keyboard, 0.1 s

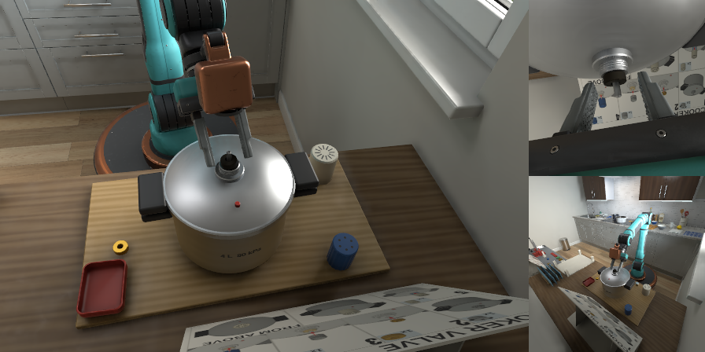R -32 406 397, 27 70 -67, 93 0 37, 49. Camera 614, 4 75 66, 100 -6 0

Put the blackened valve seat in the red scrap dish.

> x34
